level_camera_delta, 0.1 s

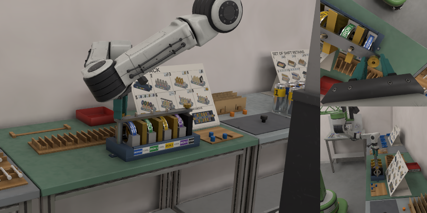R -122 427 1478, 0 100 0, -27 0 -96, 39. Base. Camera 584, 1 26 97, 100 -5 0

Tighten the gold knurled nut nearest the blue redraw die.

R500500500500446500500 B500500500
